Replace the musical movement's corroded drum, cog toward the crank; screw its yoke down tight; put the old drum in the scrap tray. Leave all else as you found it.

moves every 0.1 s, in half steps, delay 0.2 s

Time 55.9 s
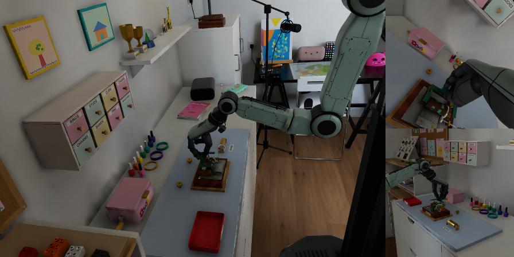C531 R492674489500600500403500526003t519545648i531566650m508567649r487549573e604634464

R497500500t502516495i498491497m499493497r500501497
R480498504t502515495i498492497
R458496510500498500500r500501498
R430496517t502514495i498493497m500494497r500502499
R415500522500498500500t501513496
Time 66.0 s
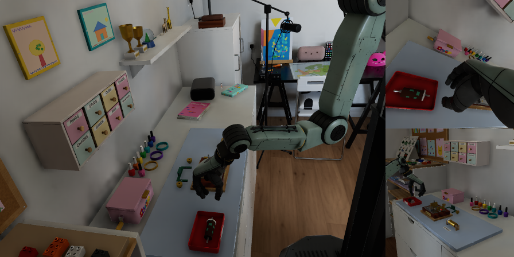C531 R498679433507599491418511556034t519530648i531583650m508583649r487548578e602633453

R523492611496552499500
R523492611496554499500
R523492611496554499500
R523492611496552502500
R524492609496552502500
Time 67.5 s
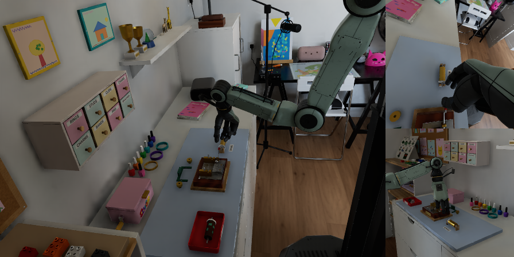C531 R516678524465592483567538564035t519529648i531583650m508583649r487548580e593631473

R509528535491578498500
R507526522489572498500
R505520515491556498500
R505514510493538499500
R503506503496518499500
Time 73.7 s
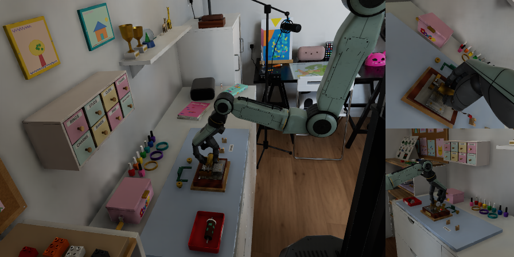C531 R500680487519598495405519524023t519535648i531576650m508577649r487551568e601633465

hold
R499506499506500500500
R498514496510500498500
R501518496508502497500
R500516497
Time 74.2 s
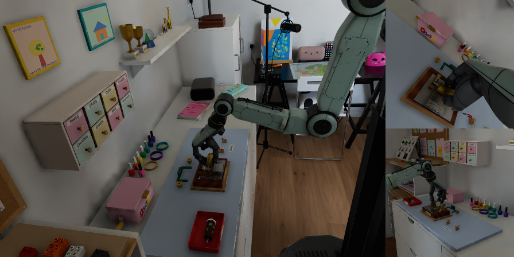C531 R500681487519598498405519525023t519535648i531576650m508577649r487551568e601633464

R500510497500500500500
R498504496
R500504497496500502500
R501504501492500503500
R501506501489500503500
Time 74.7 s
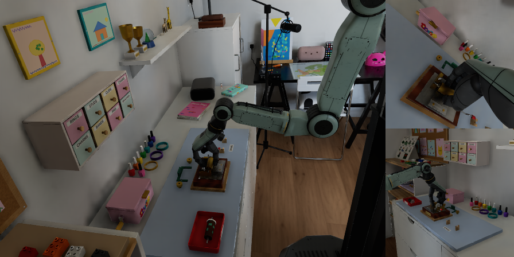C531 R500684486520598500405519526023t519535648i531576650m508577649r487551568e601633464

R500506503490500502500
hold
hold
hold
Rt501507499i499496499m500497499
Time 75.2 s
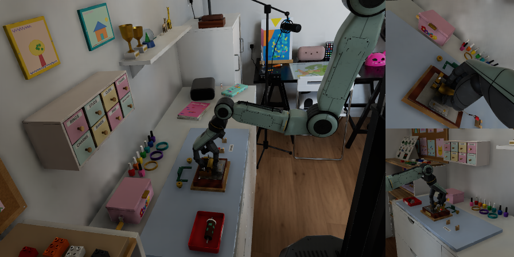C531 R500686487518598493405519524023t519535648i531576650m508576649r487551568e601633465

R500500500499500499500t499500500i500499500m500499500
Rt500499500i500501500m500501500
R500500500
Rt500500499i500501500m500502500
R501494499t500499500i500502500
R500476500t500496500i500505500m500504500
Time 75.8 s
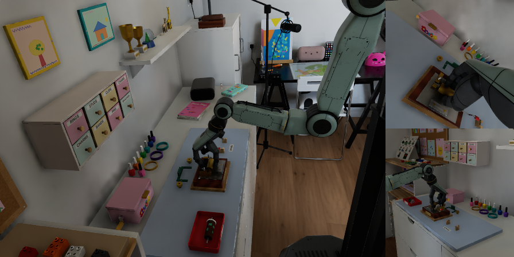C531 R500686487519598493405520524026t519532648i531577650m508578649r487551568e601633465

R497460500
R482454505501498501500t500498500i500504500m500503500r500499502
R461456510503498506500t501500500m500502500r500498506
R433472517505498513500r500499506
R412494522505496515500t501500501r500499507
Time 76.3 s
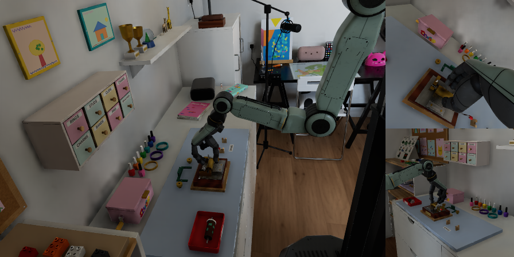C531 R498678487518598493405519524034t518529648i531582650m508582649r487551568e599633465

R403508525506496517500r500499506
R405520524506496517500
R423542519505496515500
R441562514503498511500r500500501
R465560509502500507500
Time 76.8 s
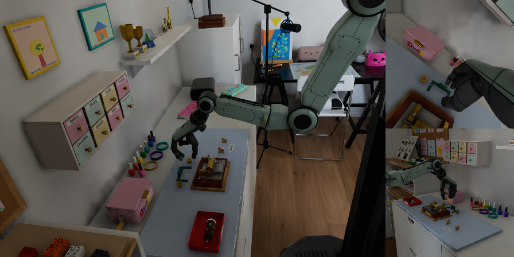C531 R475677493506600498402506521035t519529649i531584650m508583649r487549579e584628469

R485546505
R496526502
hold
hold
hold
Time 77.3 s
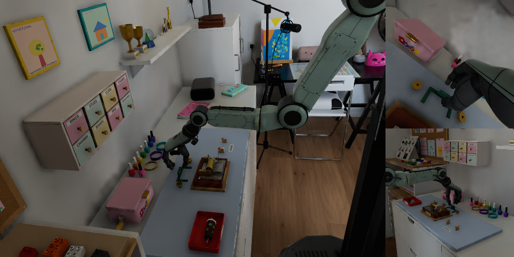C531 R465690495501600500402501520035t519529649i531584650m508583649r487549579e578625471

R500514503t500503500i500497500m500499501
R500524503t500506500i500494500m500496501
R500526500i500494500
R500522500t500502500i500499500m500499500
R500514500t500506499i500497499m500497499r500500499
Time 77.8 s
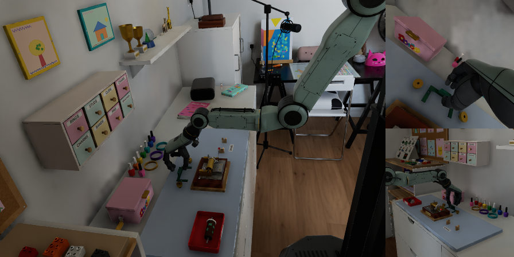C531 R465693495500600500402500520031t520532649i531581650m508582650r487549579e578625471

Rt500501500i500499500r500499500
Rm500497500
Rr500500501
Rt500502500i500498500
Rt500506500i500495500m500496500
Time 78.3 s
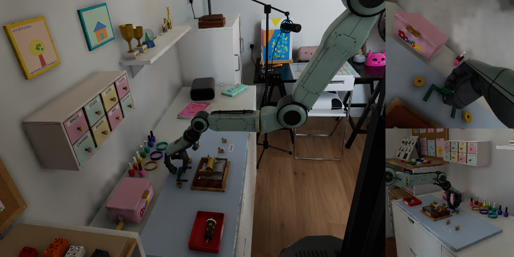C531 R465696495500600500402500520022t519536649i531577650m508577650r487548580e577625471

R503502500i500494500m500495500
Rt500506500i500494500m500494500
Rt500505500i500494500m500494500
Rt500502499i500498499m500499499
Rt501509497i499495498m500496498r500500498
Rt501512495i499494497m499495497r500500496
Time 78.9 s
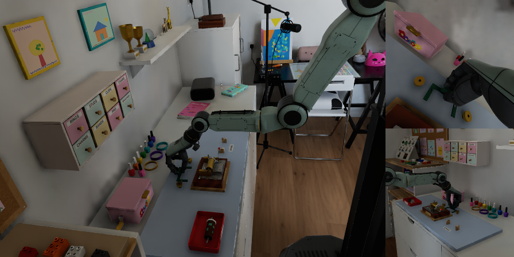C531 R466696495500600500402500520007t520543649i531570650m508570650r487548580e578625471

Rt502516494i498492497m499493497
Rt502519493i498490497m499491496r500500496
R500498500t502519493r500500497
R500486500r500500497
R500472500i498490496r500500497
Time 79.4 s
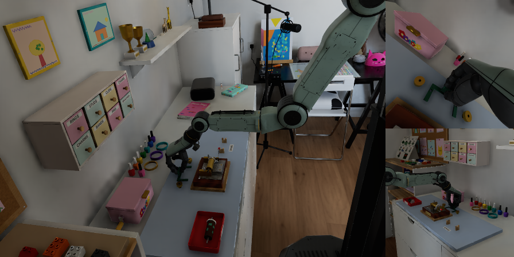C531 R466696495500600500402500520003t520546648i531568649m508569649r487549576e578625471

R500450500500502500500r500501497
R503432500500504500500
R511418497500506500500r500501497
R528418493
R556444486500502500500
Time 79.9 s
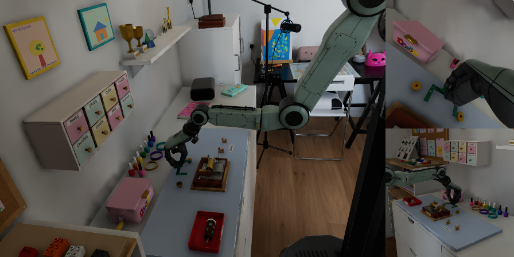C531 R466686496500600500402500522003t519546648i531567650m508569649r487549571e579626471

R581474480m499491496r499501498
R591492478500502497500
R587500479
R563508485
R538514491
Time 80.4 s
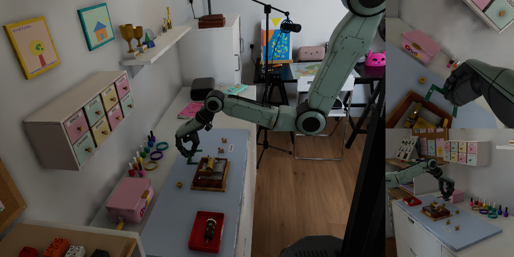C531 R482673491499600500403499525003t519546648i530567650m507568649r486551568e594632466

R517512496
hold
hold
hold
R501502499499502504500
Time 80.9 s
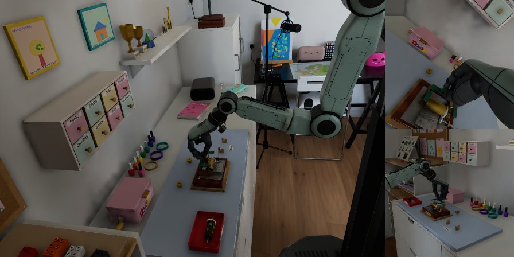C531 R492675489500600500403500525003t519546648i530567650m507568649r486551567e604634464

R501504496499504507500
R500506497499504504500
R500506500
R501506499
R503506500
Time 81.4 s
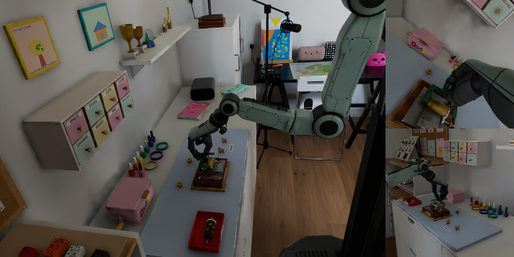C531 R492675489497600499404497527003t519546648i530567650m507568649r486551567e606634463

R503504500
R500506500
R499510499
R499512499
R499512499
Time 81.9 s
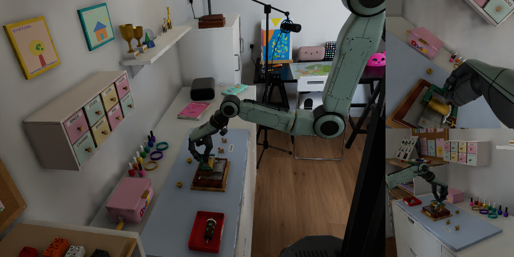C531 R492677489497600499404497527003t519546648i530567650m507568649r486551567e606634463

R500510497
hold
hold
Rt501514495i499493497m500493496r500501500
R500498500t500505499i500498499m500497499
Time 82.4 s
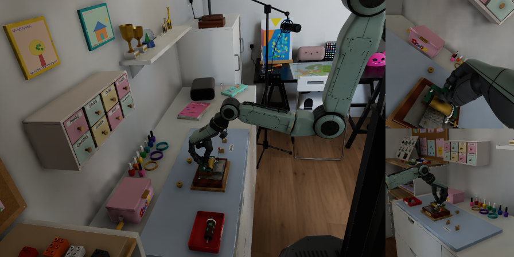C531 R492680488497600499404497527003t519546648i530567649m507568649r486551567e606634463

Rt500499500i500501500m500501500r500499500
R500496500r500499500
R500482500i500501500m500501500
R497468506t500500499i500501500m500501500
R483468530t500498500i500503500m500503500
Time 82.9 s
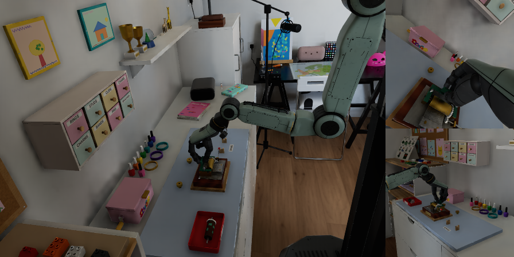C531 R492679488497600499404497527006t519544648i531569650m507570649r486551567e606634463

R470478556500498497500t501492500i500507500m500507500r500499504
R462490574500496497500t501488500i500510500m500510500r500499506
R458502581500496497500t501489501i500510501m501510501r501497508
R459520577503498497500t500493501m501506501r501499507
R462538565i500503500r500500506
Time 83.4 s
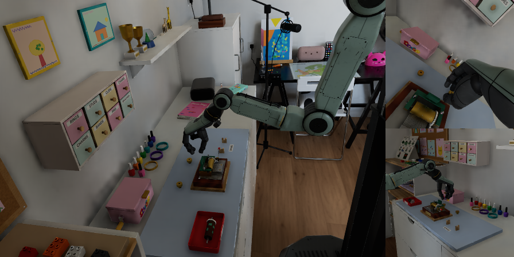C531 R487673499498600499403498525020t519537648i531576650m507577649r486550571e597632468

R472558542501500499500t500498500
R481570521r500500502
R488560508
R494542500
R499520499
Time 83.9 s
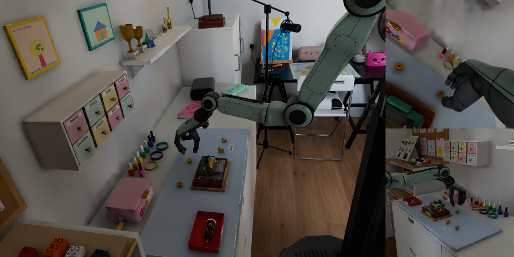C531 R477685514501600499403501524034t519530649i531582650m508583650r486549579e585628476

R500506497
hold
hold
R500512500
R503524500
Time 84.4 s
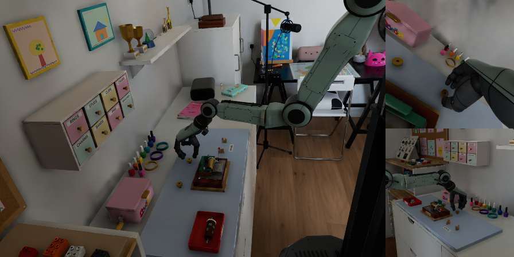C531 R477691514501600500403501524034t519530649i531582650m508583650r487548579e584627476

R503526500
R501520501
R500512500
hold
hold
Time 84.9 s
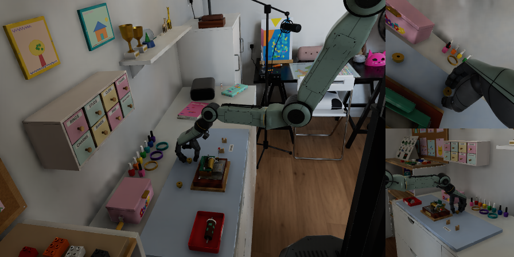C531 R477696515500600500403501524034t519530649i531582650m508583650r487548579e584627476

hold
R500502500t500503500i500497500m500496500
Rt500505500i500495500m500494500
hold
Rt500504500i500495500m500494500
R500500500t500504500i500495500m500494500
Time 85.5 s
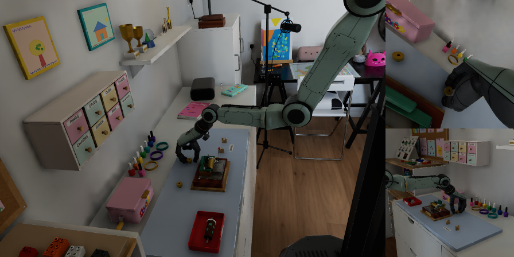C531 R477697514500600500403500524029t519532649i531580650m508579650r487548579e584627476

Ri500495500m500494500
Rt500499500i500495500m500500499
Rt500503500i500499500m500498499
Rt501509498i499498499m500495498r500500498
R500498500500498500500t501513497i499497498m499493498r500500496
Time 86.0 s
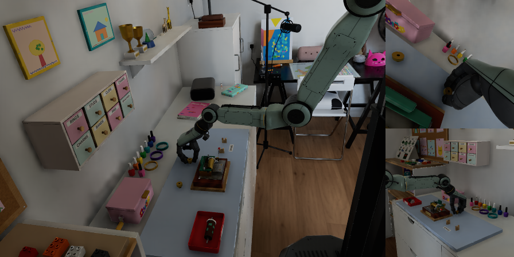C531 R477697514500600500403500524020t520535649i531573650m508573651r487548579e584627476

R500488500i499496498
R500472500i499494499r500500496
R500450500500498500500r500500497
R501430499500496500500r500500497
R512418492500496500500t501512497i499494498m500493498r500501497
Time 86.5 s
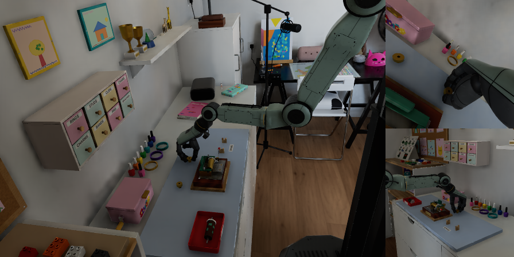C531 R477695514500600500403500524017t520537649i531573650m508573650r487548576e585628476

R528420482500494500500t501514496m500493497r500501497
R551446465499494499500t501515496i499493498m500492497r500501497
R570474450499496499500t501516495i499493497r500501497
R577492446499496499500
R573500447499496499500r500501498
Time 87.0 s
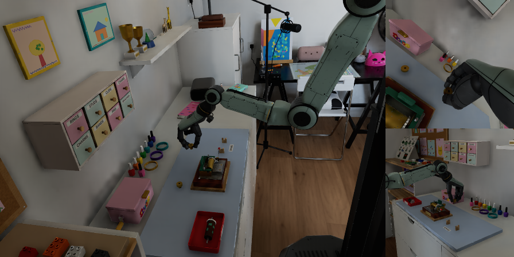C531 R483675510500600501402500519017t520537649i530573650m508572650r487549570e591630473

R554510462
R532516477499498499500
R515512489
hold
R500502500
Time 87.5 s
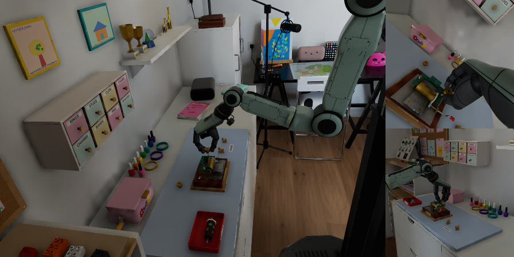C531 R499675499500600500401499516016t520537648i531573650m508572650r487551567e607634465

hold
Rt500511498i499495499m500494498r500501500
R499502499500506500500
R499506499500512500500t500511497m500494497
R500508500500520500500
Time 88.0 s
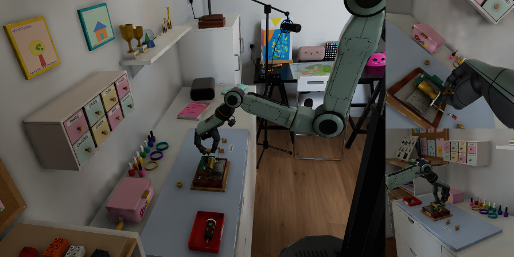C531 R500676499500600500401500516017t520537648i531573650m508572651r487551567e608634465

R500504500500528500500
R500504500501534501500
R500506500501536501500t500513496i499494498m500492497
R501506499501538499500t500515496i499493498
R501506499501540499500t501516496m499491497
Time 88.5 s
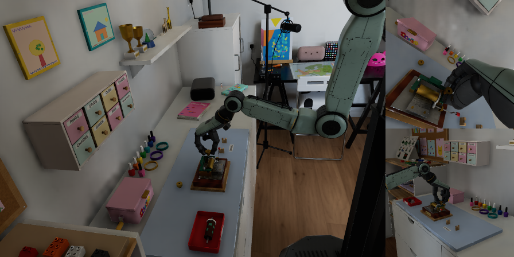C531 R499677499500600500407500538017t519537649i531573650m508573650r487552567e609634463

R500506500500544500500
R501504499500548500500t501515496i499492497
R501502499500552500500
R501504499500556500500
R501502499499560499500
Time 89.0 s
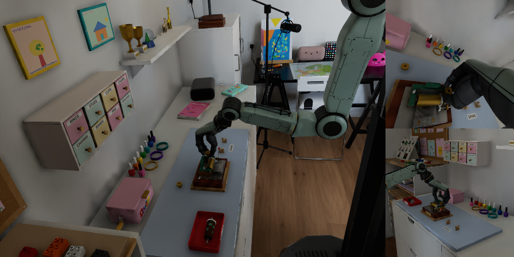C531 R499679498500600500430500572016t519538649i531573650m508573651r487552567e607634462

R501502499500562497500
R501502499501562499500
R501502499500560500500
R501502499499554499500
R501500499499542499500
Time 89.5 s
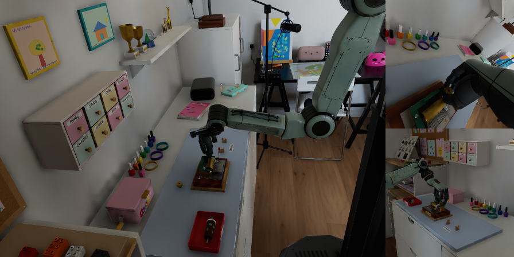C531 R499679498500600500475500597016t519538649i531573650m508573651r487552567e595632461

R501500499499526499500
R501500499499514499500
R501500499500506500500
hold
hold
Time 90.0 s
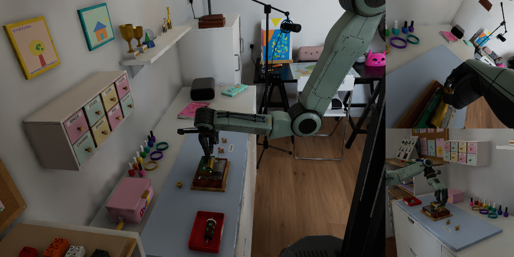C531 R499679498500600500516500599016t519538649i531573650m508572651r487552567e584629462

Rt500507498i499496499m500495498
R501500499500500500500t500499500i500499500m500499500
Ri500501500m500501500
hold
Rt500499500i500501500m500501500
R499494499i500501500m500501500
R499476499500498500500t500495500i500505500m500505500r500500501
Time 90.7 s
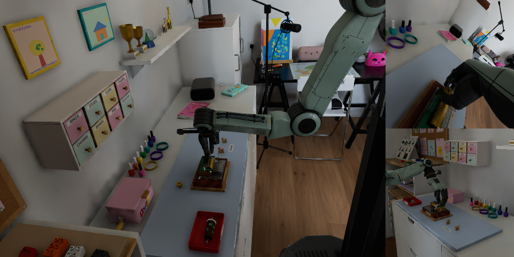C531 R500679498500600501517499599020t520536649i532575650m508574651r487552567e584629462

R494462495500490500500t500493500i499509499m500510499r500498505
R477470481499462499500t500495500i499507500m500508499r500497508
R459488468499434499500i499503500m500504499r500497508
R450498460500422500500r500499506
R449500455499418501500r500500504
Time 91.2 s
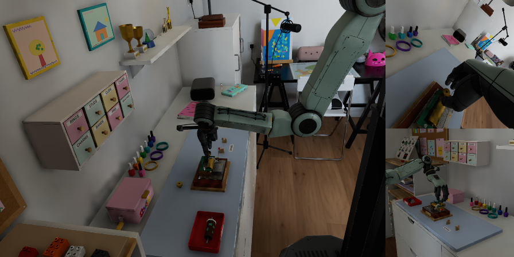C531 R497673496500600500503500600034t520530649i531583650m508583650r487550572e585629461

R449502455499416501500r500500503
R450502460499418501500
R452500461499424501500
R455502464500428503500
R456508465497430503500
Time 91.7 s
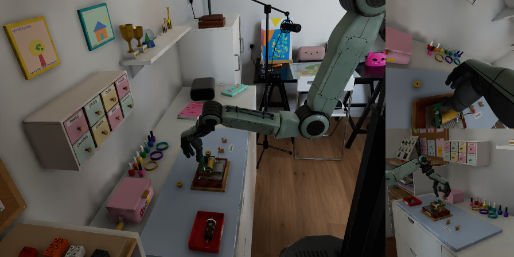C531 R483673485501600500433501574035t519529649i531583650m508583650r487548579e591631461

R455514467497432503500
R455524469499436501500
R462554479499452501500
R471578490499470501500
R483572495499486501500
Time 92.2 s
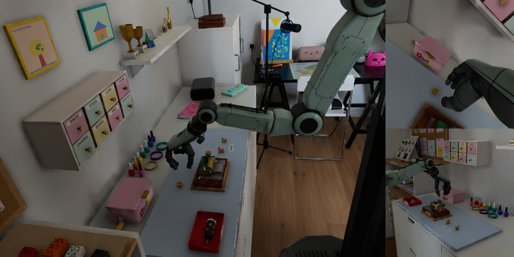C531 R471676475501600501401501517035t519529649i531583650m508583650r487548580e586629463

R492550500
R499526501
hold
hold
R499510501
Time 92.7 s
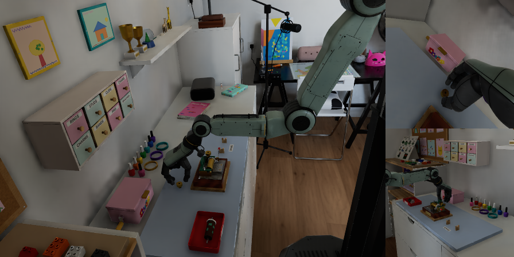C531 R467691473501600501400501503035t519529649i531583650m508583650r487548580e581628465

R499522501
R501524501
R501518501
R501512501
hold
